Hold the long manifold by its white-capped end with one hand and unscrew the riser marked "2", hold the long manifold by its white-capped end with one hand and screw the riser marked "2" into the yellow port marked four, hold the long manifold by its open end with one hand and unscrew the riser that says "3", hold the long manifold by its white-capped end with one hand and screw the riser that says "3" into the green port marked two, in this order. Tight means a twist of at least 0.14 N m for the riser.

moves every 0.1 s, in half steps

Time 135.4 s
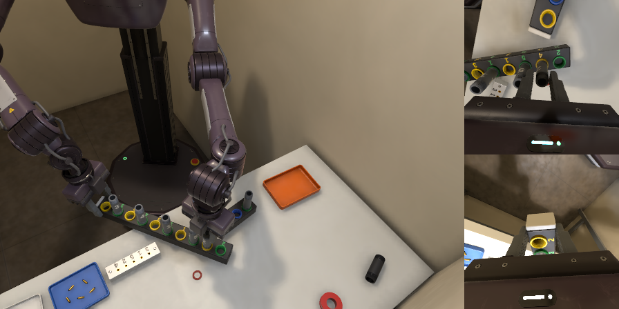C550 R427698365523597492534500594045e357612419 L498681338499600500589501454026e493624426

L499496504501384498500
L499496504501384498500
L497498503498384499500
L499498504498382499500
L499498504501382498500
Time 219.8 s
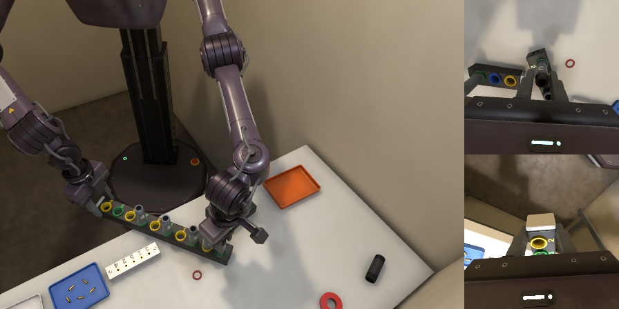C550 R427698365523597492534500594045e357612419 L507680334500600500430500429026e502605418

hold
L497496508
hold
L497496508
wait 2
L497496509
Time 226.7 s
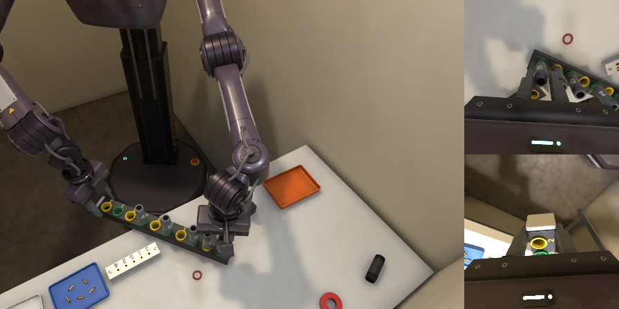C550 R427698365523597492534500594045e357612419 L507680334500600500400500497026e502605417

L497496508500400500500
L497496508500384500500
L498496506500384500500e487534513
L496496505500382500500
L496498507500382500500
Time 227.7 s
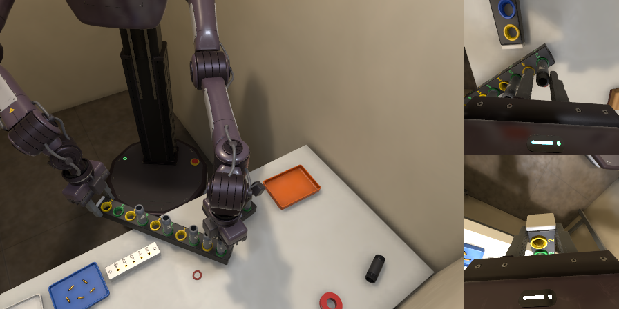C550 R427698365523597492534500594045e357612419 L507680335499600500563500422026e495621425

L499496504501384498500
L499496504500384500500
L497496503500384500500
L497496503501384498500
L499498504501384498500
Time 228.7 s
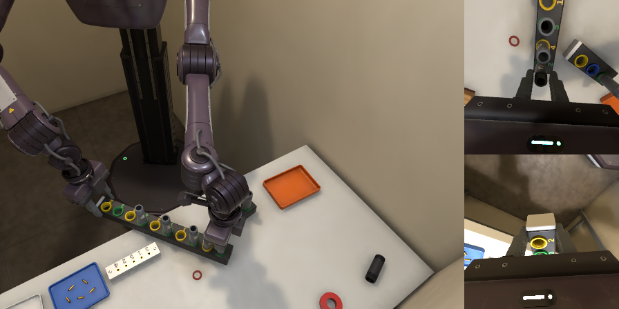C550 R427698365523597492534500594045e357612419 L507680334500600500523500597026e487614419

L498496506500392500474
L497494508500434500500
L497496508501478498500
hold
L498496506500500500500
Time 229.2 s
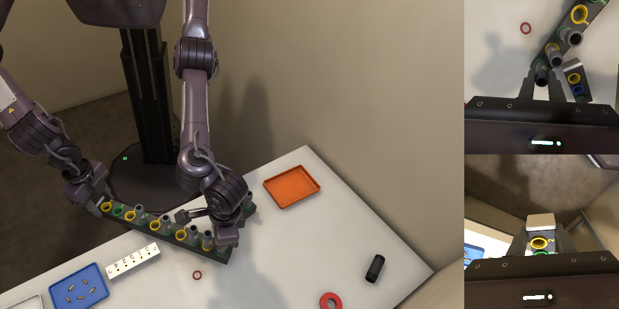C550 R427698365523597492534500594045e357612419 L507680334500600500482500598020e486608416

hold
L498496506500508500500
L498496506500550500500
L500496506499596502500
L500496506499614502500
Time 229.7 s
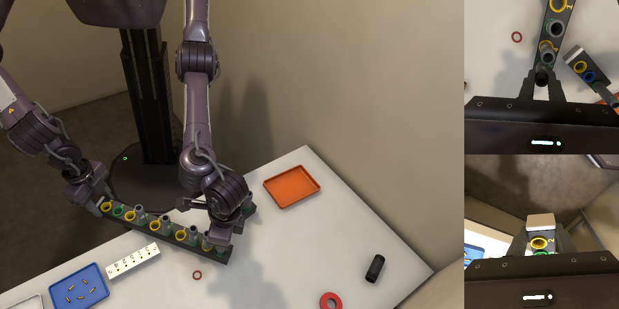C550 R427698365523597492534500594045e357612419 L507680334500600500530500595020e487612418

L500496506498618499500
L500496506498618499500
L498496506500616500500
L498496506500616500500
L498496506500616500500
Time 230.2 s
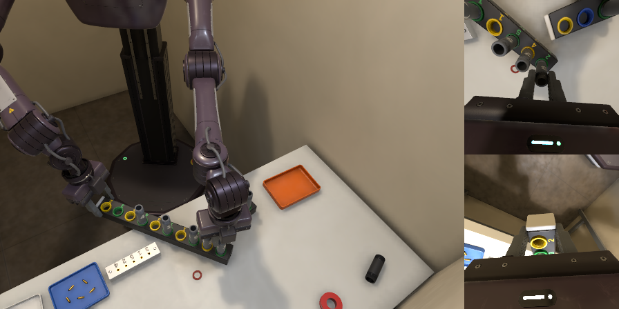C550 R427698365523597492534500594045e357612419 L507680334500600500599500515020e490621423

L498496506500618500500
L498496506500618500500
L498496506500616500500
L497496503500616500500
L497496503499618502500
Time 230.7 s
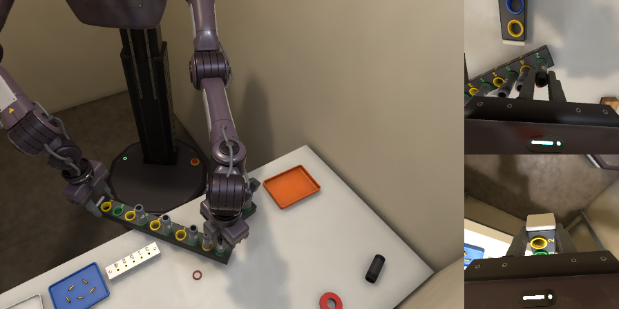C550 R427698365523597492534500594045e357612419 L507680335500600500566500424020e494622425

L497496503499618502500
L496496505500616500500
L496496505500616500500e517466482
L496496505500618500500
L496496505500618500500
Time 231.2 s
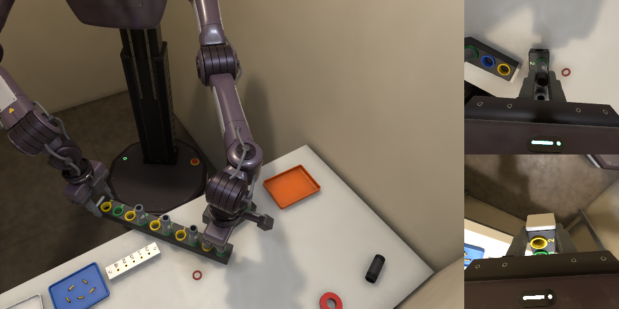C550 R427698365523597492534500594045e357612419 L507680334500600500450500413020e499615422

L498496506500618500500
L497496508500616500500
L497496508500616500500
L496496505500608500510
L498496506500568500506
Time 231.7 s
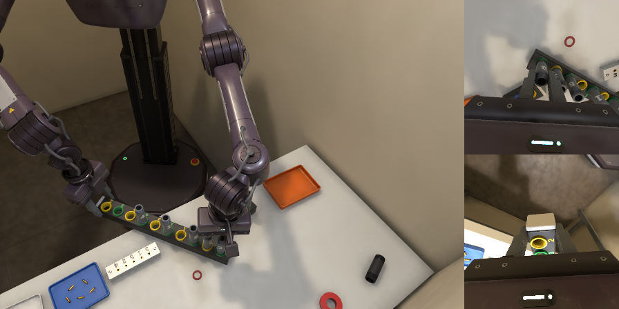C550 R427698365523597492534500594045e357612419 L507680334500600500400500499020e502604417

L497496508500524500500
hold
hold
hold
hold
hold
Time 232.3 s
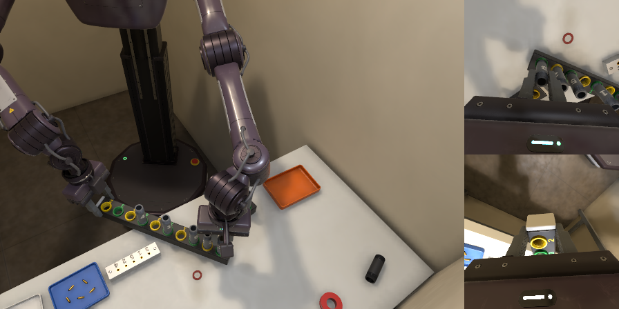C550 R427698365523597492534500594045e357612419 L507680334500600500400500503026e502603417

hold
hold
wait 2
L497496508498450499500e496516505
L497496508498400499500e497528509
L497498508500384500500e492530510
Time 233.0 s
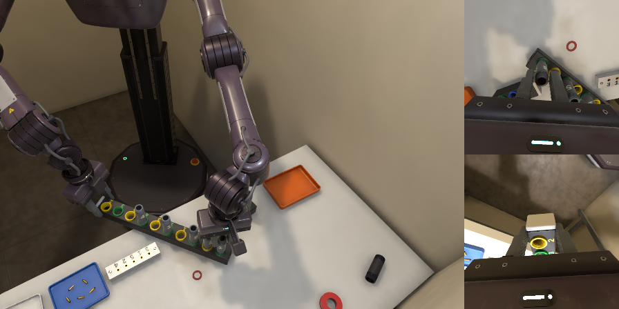C550 R427698365523597492534500594045e357612419 L507680334500600500406500467026e502607418

L496496505500384500500e488530511
L496496507500382500500
L496496507500382500500
L496496505500382500500
L496496505498384499500
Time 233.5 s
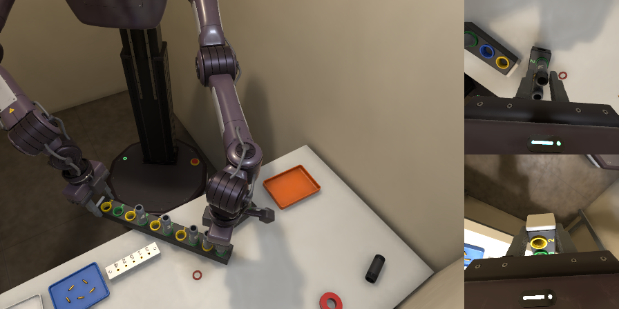C550 R427698365523597492534500594045e357612419 L507680334499600500489500401026e498617422

L498498506499384497500
L496498505500384500500
L499496504500384500500
L498498506500384500500
L499498504501382498500
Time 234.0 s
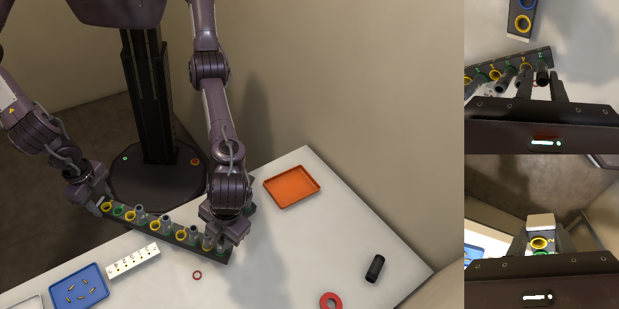C550 R427698365523597492534500594045e358612419 L507680335499600500584500446026e493623425

L497496503501382498500
L497496503500384500500
L499496504500384500500
L499498502500384500500e483464475
L499498504501384498500
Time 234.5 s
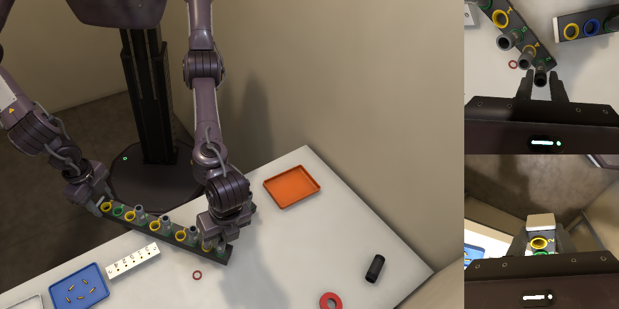C550 R427698365523597492534500594045e357612419 L507680335499600500590501543026e490620423

L498496506501382498500
L500496506500382500500
L498496506500384500500
L498496506501392498474
L498496506501434498500
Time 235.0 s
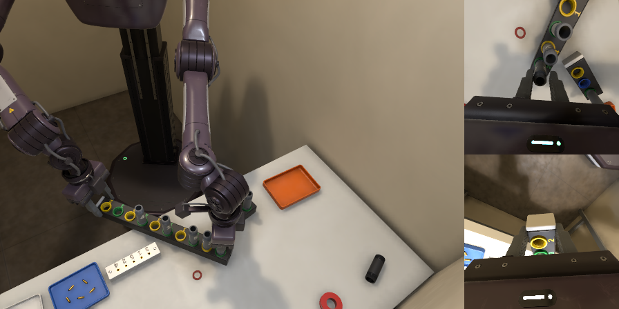C550 R427698365523597492534500594045e357612419 L507680334500600500492500600026e486610417

L498496506500478500500
hold
hold
L497496508500500500500
L497496508500508500500
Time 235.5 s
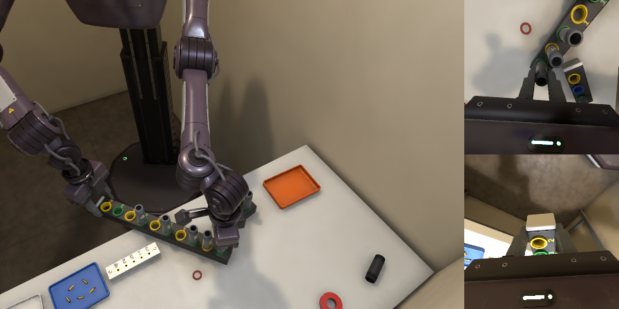C550 R427698365523597492534500594045e357612419 L507680334500600500482500598020e486608416

L499496508500550500500
L499496508500594500500
L498498506500614500500
L498498506500618500500
L500498506500618500500
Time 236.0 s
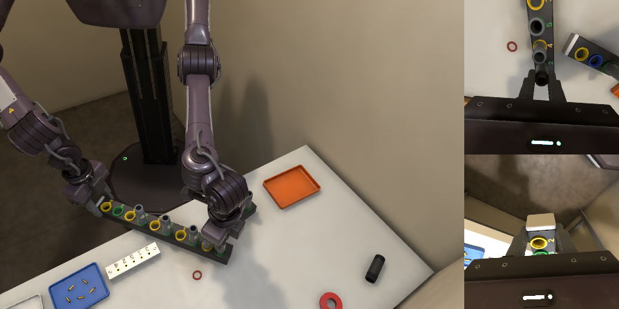C550 R427698365522597492534500594045e357612419 L507680334500600500560500580020e488616420

L500498506500618500500
L498496506500616500500
L498496506500616500500
L498498506500616500500
L498496506500618500500
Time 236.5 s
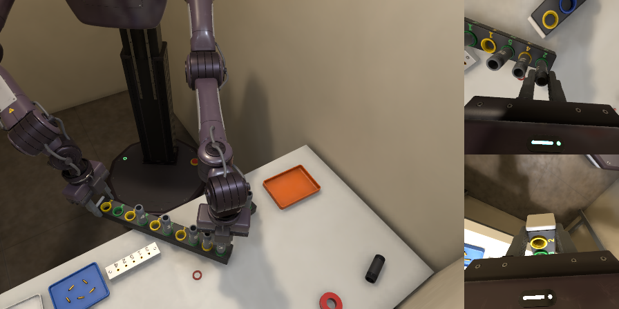C550 R427698365522597492534500594045e357612419 L507680335500600500598500481020e492622425

L498496506500616500500
L497498503500616500500
L497496503500618500500
L496496505500618500500
L496496505500618500500
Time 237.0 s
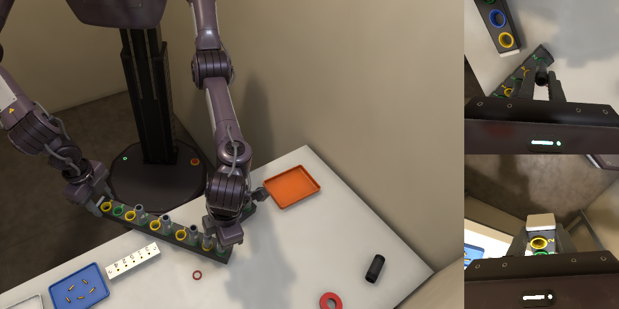C550 R427698365522597492534500594045e357612419 L507680335500600500526500403020e496620424

L496498505500616500500
L496498505500616500500
L496496505500618500500
L498496506500618500500e511454479
L498496506500616500500
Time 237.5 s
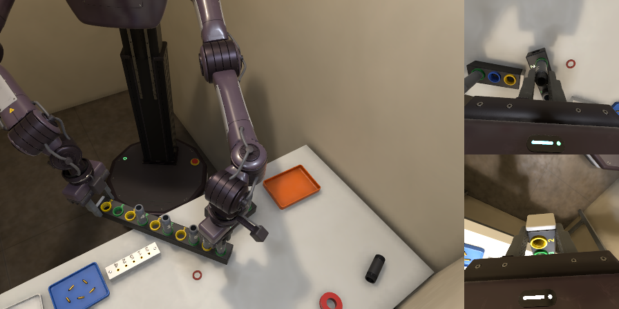C550 R427698365522597492534500594045e357612419 L507680334500600500425500434020e501610420

L498496506500616500500
L498496506500610500510
L498496506500568500506
L497496508500522500500
hold
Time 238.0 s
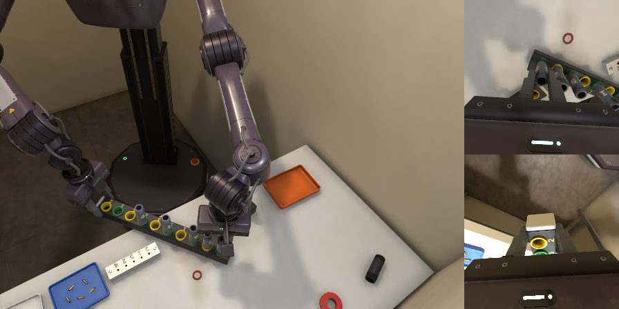C550 R427698365522597492534500594045e358612419 L507680334500600500400500503022e502603417

hold
hold
hold
hold
L498496506500452500500
L498496506500402500500e493526508
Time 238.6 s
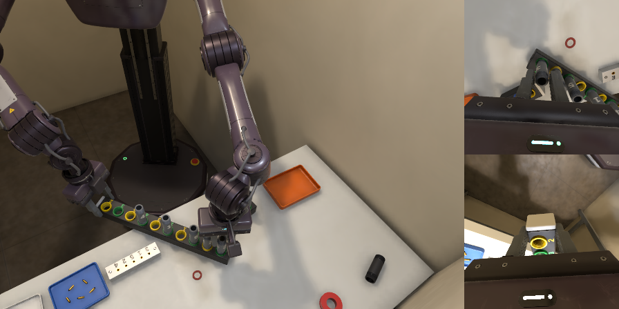C550 R427698365522597492534500594045e358612419 L507680334500600500402500478026e502604417

L496498507500384500500
L495498509500382500500
L496496507500382500500
L497498508501384498500
L498498506501384498500
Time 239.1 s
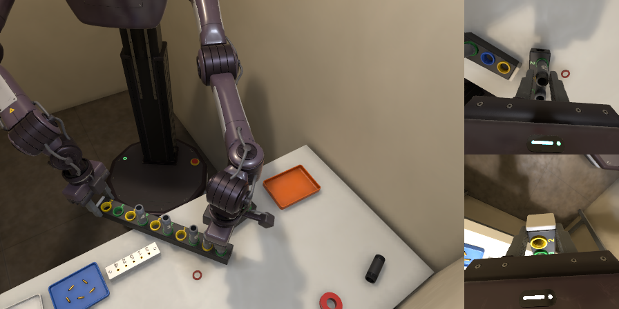C550 R427698365522597492534500594045e358612419 L507681335500600500477500403026e499615422

L496496505500382500500
L496496505498384499500
L496498505501384498500
L498498506500384500500
L497496503500384500500
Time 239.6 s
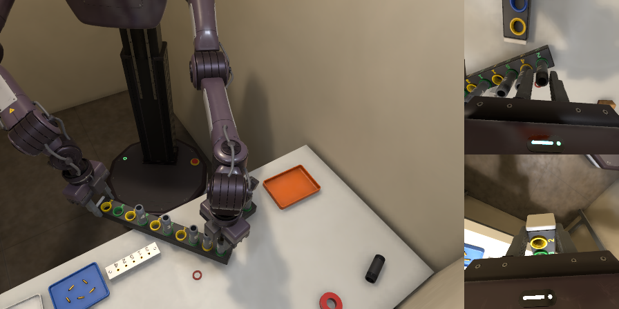C550 R427698365522597492534500594045e358612419 L507681335499600500577500437026e494622425

L497498503501384498500
L499496504501384498500
L498498506500384500500
L499498504500384500500
L499496504501384498500
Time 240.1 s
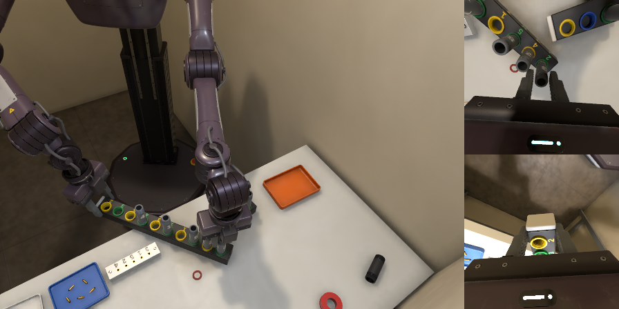C550 R427698365522597492534500594045e358612419 L507681335499600500591501541026e491621424

L499496504501382498500
L499496504500382500500
L498498506500384500500
L498498506501384498500
L498496506501392498474
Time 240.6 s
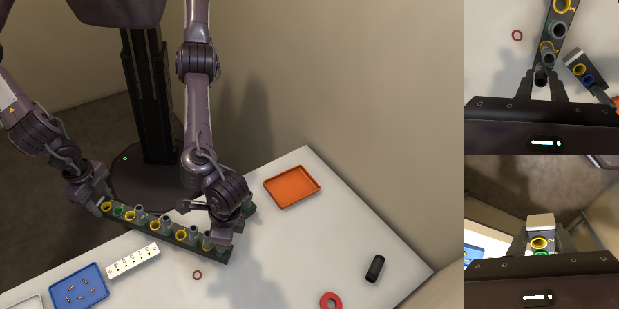C550 R427698365522597492534500594045e358612419 L507681334500600500503500600026e487613419

L498494506500434500500
L498496506500478500500
hold
hold
hold
